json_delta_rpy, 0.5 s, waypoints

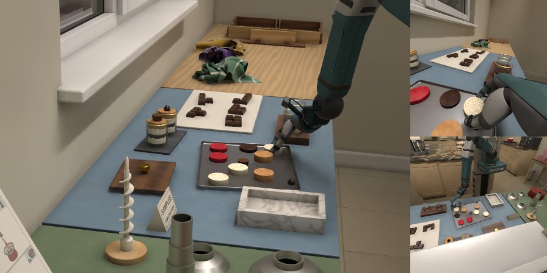R 344 -524 803, 55 -11 -83, -20 -98 0, 29, tips 15 16 125, 15 77 126, 6 43 74. Camera 643 1232 1439, -6 -94 -33, -100 5 4

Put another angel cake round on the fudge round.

{"arm": {"position": {"x": 0.1, "y": -0.2, "z": -0.1}, "grip": 0.13, "thumb": {"thumb_x": 0.1, "thumb_y": 4.2, "thumb_z": -1.2}, "index": {"index_x": 0.4, "index_y": -7.9, "index_z": -1.3}, "middle": {"middle_x": 0.0, "middle_y": 0.1, "middle_z": -5.2}}}
